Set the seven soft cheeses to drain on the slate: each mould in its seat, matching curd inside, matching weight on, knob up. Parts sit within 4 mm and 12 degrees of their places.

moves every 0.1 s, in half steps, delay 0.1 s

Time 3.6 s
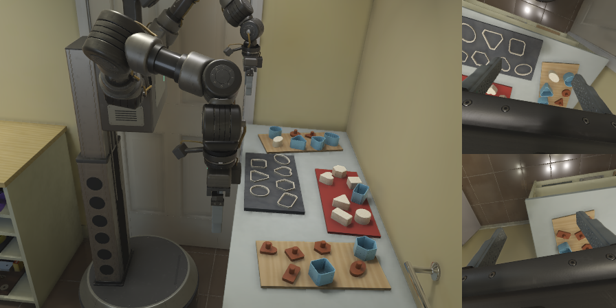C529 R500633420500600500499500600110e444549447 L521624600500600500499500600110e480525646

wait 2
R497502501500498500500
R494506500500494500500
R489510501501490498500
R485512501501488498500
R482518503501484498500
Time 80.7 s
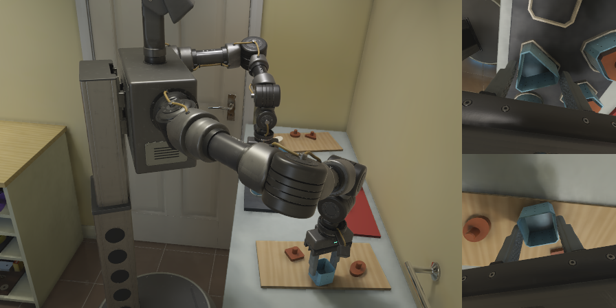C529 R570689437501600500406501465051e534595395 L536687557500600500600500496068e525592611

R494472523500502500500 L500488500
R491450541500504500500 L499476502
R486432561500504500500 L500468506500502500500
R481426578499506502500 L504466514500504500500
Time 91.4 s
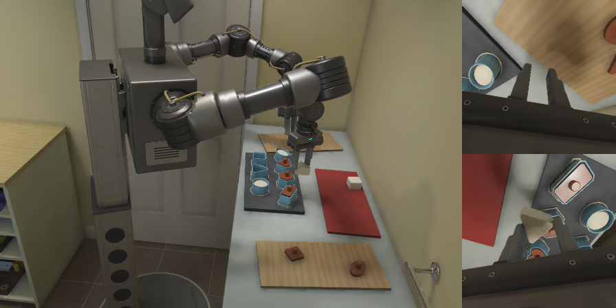C529 R568669537501600500414501449044e564573483 L571677620508599490577500564025e509590646

R402510554500462500500e481496572 L534524595493470489500
R405516551499462502500e477502577 L535520592493472489500
R416518544499468502500 L528514581494474492500
R431514536502474501500 L525504565496480492500
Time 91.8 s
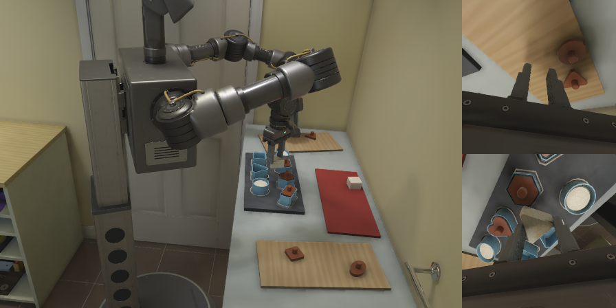C529 R545670550500600500434500425044e560572498 L579682643518597486559500581025e507596650

R453508522502482501500 L517500544498486493500
R471502511500488500500 L511498525499492496500
R488500504 L505498510501496498500
hold
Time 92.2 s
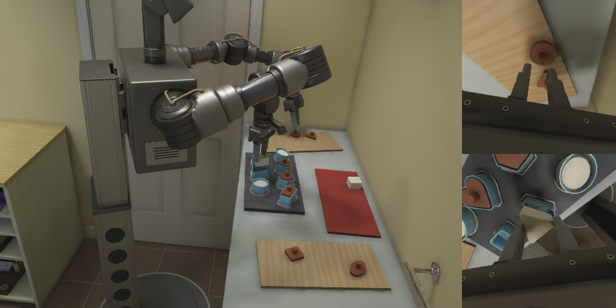C529 R534673555500600500446500416044e556573507 L583682653524596486550500587025e507599650

hold
hold
R500498500
hold
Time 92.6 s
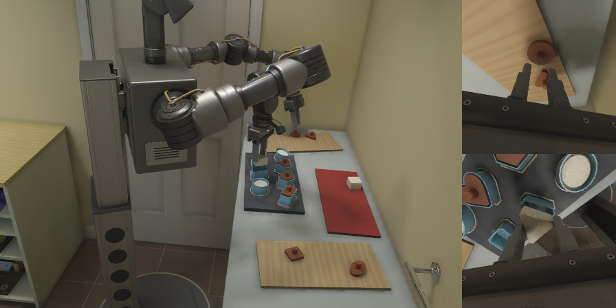C529 R534673556500600500446500416044e556573507 L583682653524596487550500587025e507599650

L499500497
R500498500
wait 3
R498504499501500503500 L500502500
R498508499 L502508501
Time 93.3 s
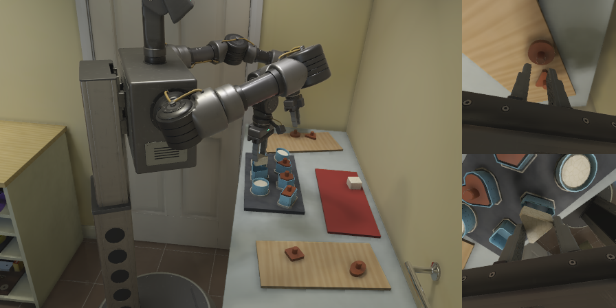C529 R534672556500600500446500416044e556573507 L583682653524596487550500587025e507599650

R499518497501500503500 L502516501499500502500
R500526500 L500524500
R500534500 L500528500
R500536500 L500528500
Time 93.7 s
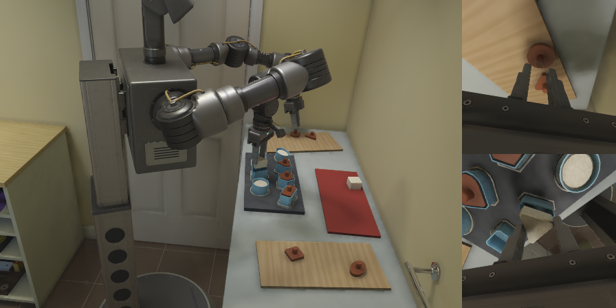C529 R533676556499600501446500416044e557576507 L583685653523596486549500587025e508601649

R500530500 L500526500
R498522499 L500520500
R498514499 L501512498
R498506499500500500514 L501504498500500500487
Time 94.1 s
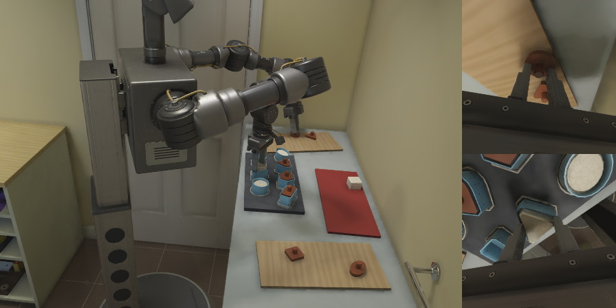C529 R533682556499600501446500416044e558581508 L583691653523596486549500587025e509605648

L500500500
hold
hold
R501498498 L498498499
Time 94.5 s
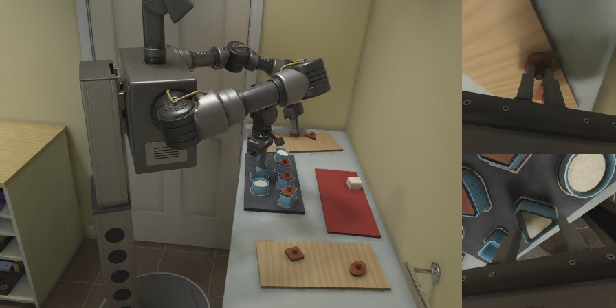C529 R533683556499600501446500416058e558582508 L584691653523596486550500587015e509606647

R504490493500504500500 L495488490
R509478484500510500500 L490472478501502498500
R518464464501520503500 L485446457501506498500e475454532
R529456444503530503500 L476428439500508500500e473440529
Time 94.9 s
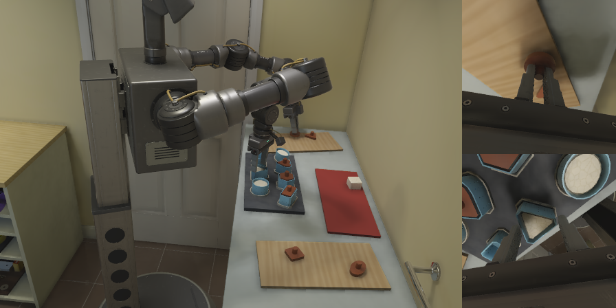C529 R534682555499600501444500417058e559580506 L583690652523596486550500587014e507603650

R542464423503542503500 L469422420499510502500
R551482409504550506466e526488384 L465430408500510500500
R555496404504552506500 L463452401500512500500
R555498404505554504500 L460470398499512502500
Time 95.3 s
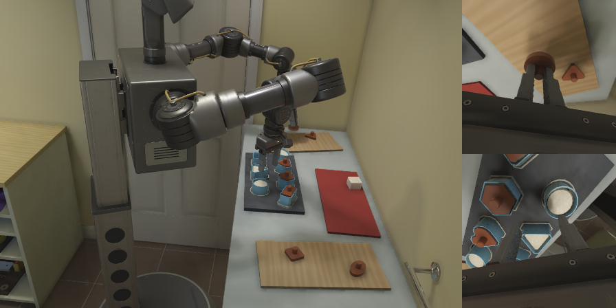C529 R542674539497600504422500437058e564576486 L577674636523596485555500583014e501592656

R555500404506556502500 L457486393499512502500
R555500402506556502500 L456496391499514502500e511490487
R556500401506556502500 L455500388499514502500
R558500401506556502500e478510375 L457498389500514500500
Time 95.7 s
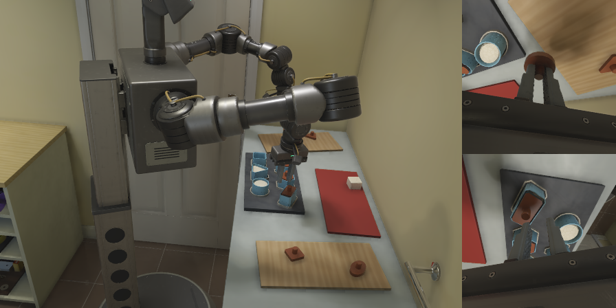C529 R554674519497599510404500473024e566578458 L568670614521596483563500578014e501589655

R558502401506554500500e469510378 L456500391498514499500
R559500404506554500500e463512389 L457500393497514501500
R559500404505554497500 L456500393499514502500
R560498402505556497500 L456498391500514500500
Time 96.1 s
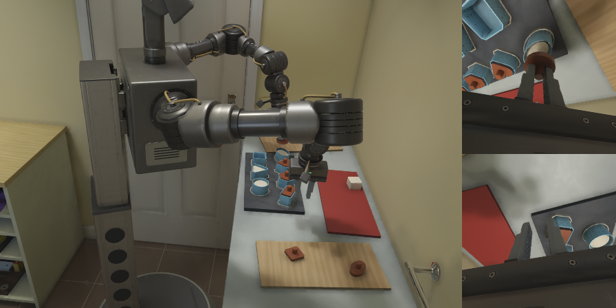C529 R566674498501599515401499513024e559581432 L559670591520596481570500571014e507589649

R558500401505556497500 L456500391500512500500
R558500401505556497500 L456500391498512499500
R561500400506556496500e450516429 L456504391497514501500e539498427
R560500402504556495500 L457510393499514502500
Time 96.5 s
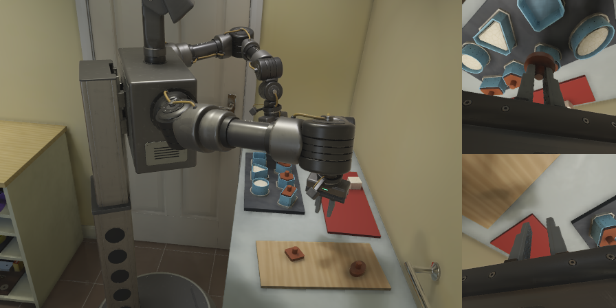C529 R579674478509598517414499551024e550586413 L550670568518596479576499564014e515589637

R558506401504554495500 L457514393500514500500
R557516403504552495500 L459518396500512500500
R551528416502546494500 L461514407500512500500
R539536433502538494500 L470508425500510500500
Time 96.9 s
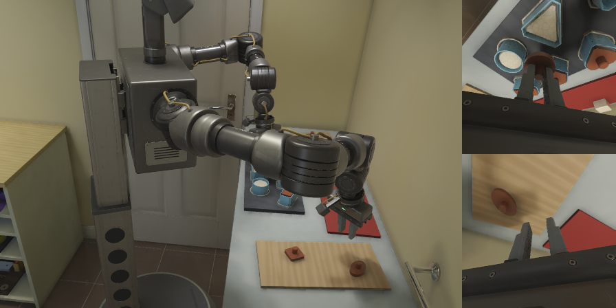C529 R591676456519597515441499581024e541590402 L540673545515596478582500557014e522590619

R525532456499526496500 L479502449
R515522473499516497500 L485500468497504501500
R508510490
R503502499501502498500 L498500499
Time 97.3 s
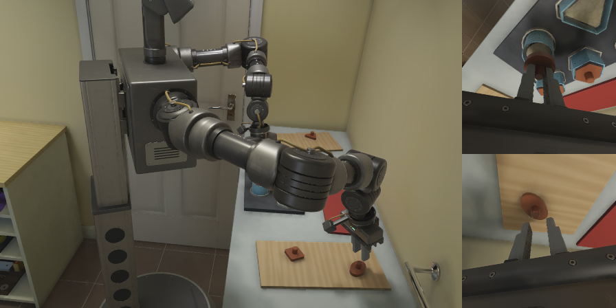C529 R598682446524596511459500591024e539594399 L536674533514596477585500552014e525591608

hold
hold
R498504499500504500500 L499502497501498498500
R498508499500506500500 L499506497501496498500
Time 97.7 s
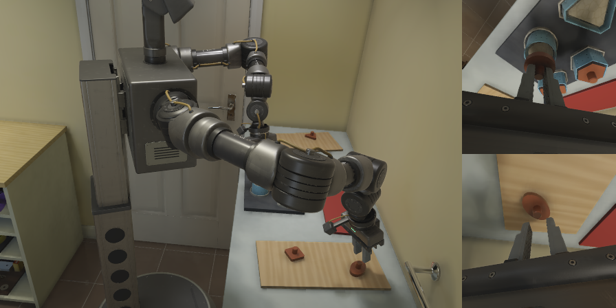C529 R598683445525596511460500592024e538595399 L535674533514596476585501552014e525592608

R497506501500508500500 L500512500
R497506501498508499500 L500516500e501508496
R497516501 L500520500e501508496
R500528500 L500522500
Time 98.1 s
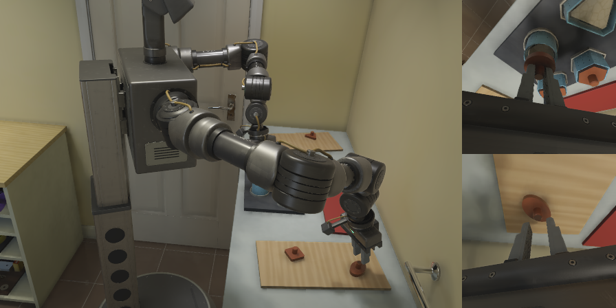C529 R598684445526596510465500594024e539595399 L535677532515596477584500554014e526593607

R501532498 L500520500
R500530500 L498516499
R498518499 L497508501
R498506499 L499502502
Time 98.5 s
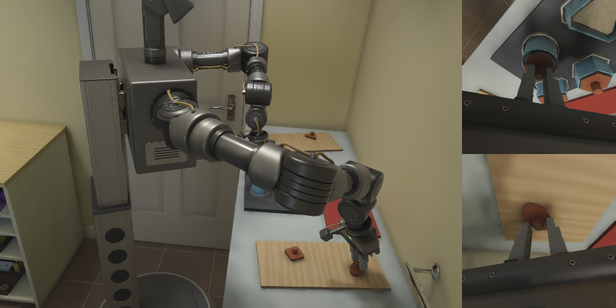C529 R598690445526596509465500594024e540598400 L535681532515596477585500553014e526596606

R500500500 L499500502
hold
hold
R500500500500500500488 L500500500500500500510
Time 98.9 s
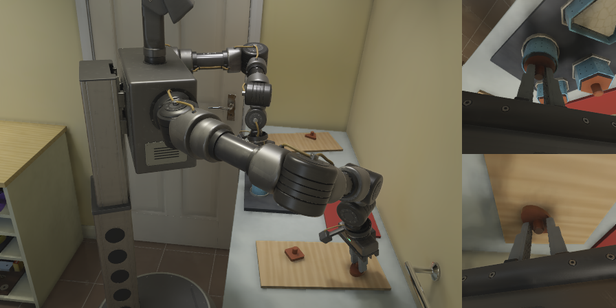C529 R598691445526596509465500594024e540598400 L535681532515596477585500553014e526596606

hold
hold
hold
R499496502 L500498500
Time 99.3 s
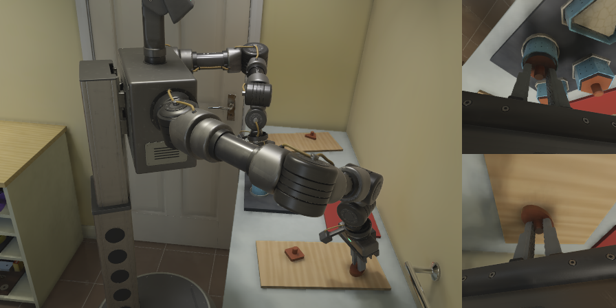C529 R598691445526596509465500594015e540598400 L535681532515596477585500553024e526596606

R496486511500498500500 L500490500
R494472523500496500500 L499482502
R488450542500492500500 L503470509501498498500
R483432564500486500500 L510462520500496500500
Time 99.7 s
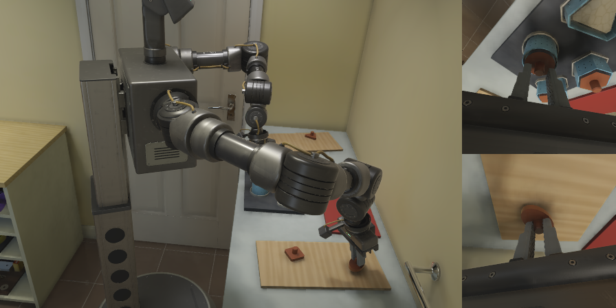C529 R597688448526596510464500593015e540597400 L535679532515596477584500554024e526595606

R479426582500482500500 L521470539498492499500
R478432592500480500500 L531484559498488499500
R476450599500480500500 L542496577497484497500
R473468607499478502500e543466561 L551498588497480497500
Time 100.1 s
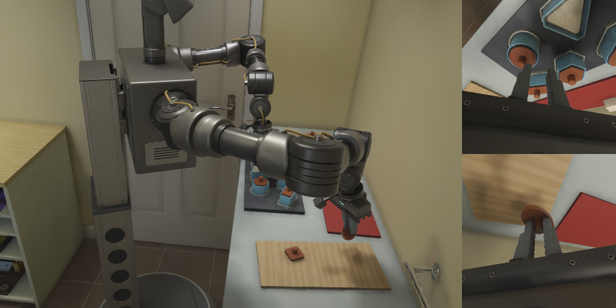C529 R593673465525596513452501588015e544591405 L541674542517596477581500559024e524591614

R472484611499476502500e548474571 L553500593497478497500
R471494613500476500500e547480575 L555498596497478497500
R472500611502476501500e544488578 L553500595497480497500
R472500611502476501500e543490588 L553500595497478497500
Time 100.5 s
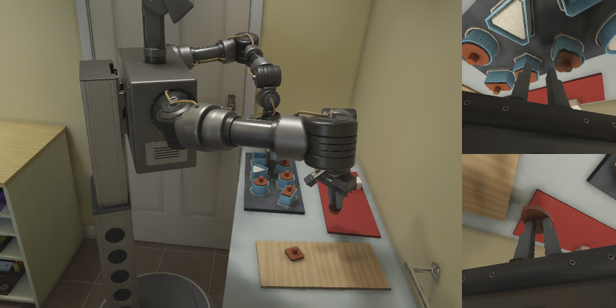C529 R587670489522596517438501578015e554585419 L552673561523595478570500571024e518592630

R471500613500476500500e540490589 L554498598497478497500
R471500613500476500500e536492596 L554498598499480497500
R471500613502476501500e529492596 L554498598499480496500
R469498612502476501500 L555498596497478495500
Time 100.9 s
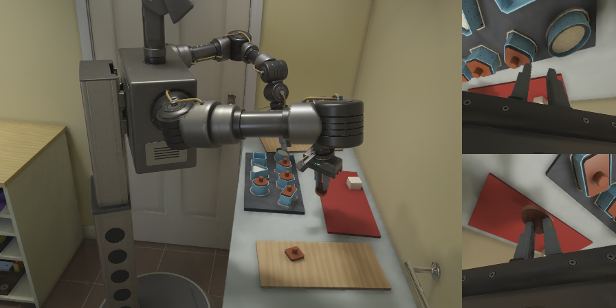C529 R581670512518596520425500566015e562583439 L564673582528594480559500581024e511593643

R470498610500476500500 L553498593497478495500e477498530
R469498612500476500500 L555498596499478496500
R472500611500476500500 L552498597499478496500
R472500611502476501500 L554500598499478496500
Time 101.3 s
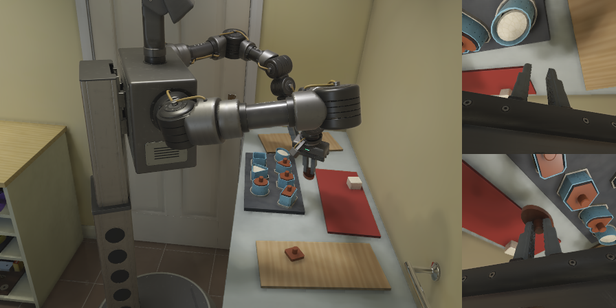C529 R575670536514596523414500552015e567582460 L575673602534593483545500589024e506593650

R470500608502476501500e496502602 L555498596499478496500
R470498610500476500500e489496602 L555498596499478496500
R472498611501476498500e484496600 L553498595497480495500
R469500612503476499500 L552502597499480496500
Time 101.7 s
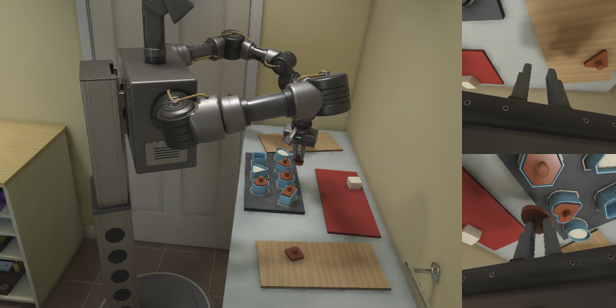C529 R569670559509596525407500536015e566583482 L587673623538592488531500595024e504595653

R470502608500478500500 L551510595499478496500
R472508603500478500500 L551518588499480496500
R477516589500480500500 L544530576501482496500
R479520575502484501500 L536538563501486496500
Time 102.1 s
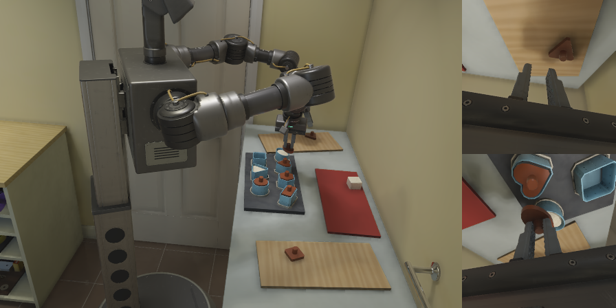C529 R563672582505596526402500520015e561585503 L597676642542590493517500599024e507599650

R487514551503490499500e478508547 L525532540501490496500
R492506529501494498500 L514518521
R496498513 L506506508
L500502500
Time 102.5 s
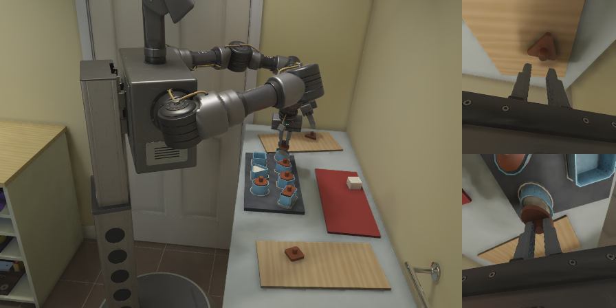C529 R560674592504596527401500513015e556587514 L602681650544590496511500599024e511604644

R501500498502500501500 L499500497500498500500
hold
hold
hold
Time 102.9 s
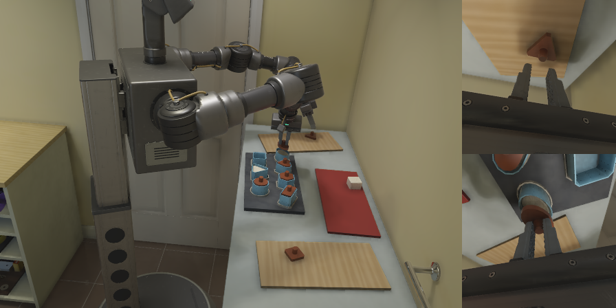C529 R560675592503596527401500513015e556587515 L602682650544590496510500600024e511605644

R498498499
hold
hold
hold
R501502498 L503504503500502500500
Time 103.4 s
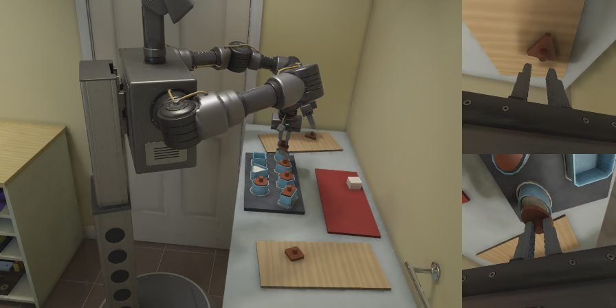C529 R560674592503596527401500513015e556587514 L602681650544590496510500600024e511605644

R503506499500502500500 L506510506
R503512499 L505518504
R502518501 L502522501
R500520500 L500528500
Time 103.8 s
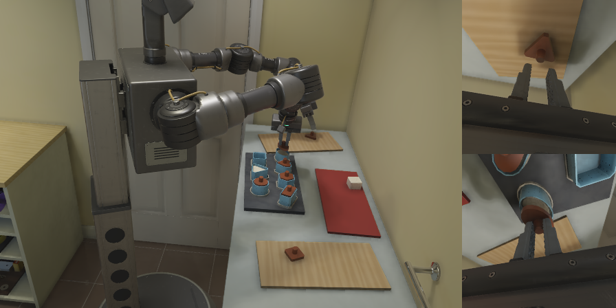C529 R560676592504596527401500514015e556588514 L603683651544590496511500599024e513607642

R500520500 L500532500
R498518499 L500528500
R499516497 L500522500
R501508498 L501512498
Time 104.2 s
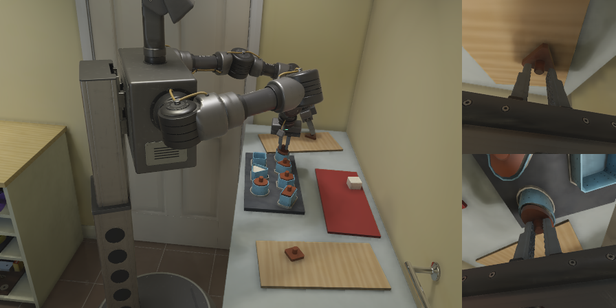C529 R561680592504596527401500514015e557591515 L603690651544590495511500599024e513611640

R500502500
R500500500 L498500499
R498500499500500500510 L497500501500500500488
hold
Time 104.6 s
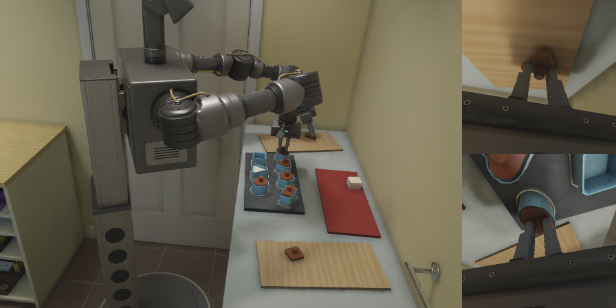C529 R561681592504596527401500514015e557592515 L603691651544590496511500599024e514612640

R500500500
hold
R500498500 L499498497
R500490500 L494490492500502500500
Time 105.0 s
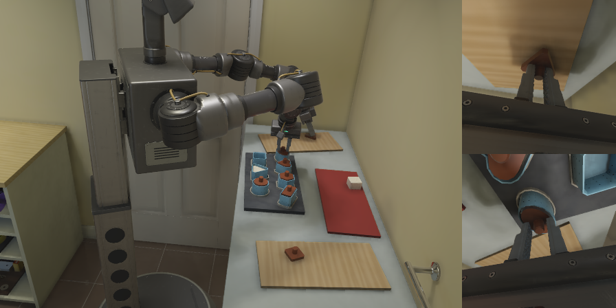C529 R561681592504596527401500514025e557592515 L603691651544590495511500599015e513612640

R501480498 L489476484500506500500
R504468495500504500500 L479454468500510500500e475456544
R511462493500508500500 L467436453500514500500e467442554
R522472484500516500500 L456428441500516500500
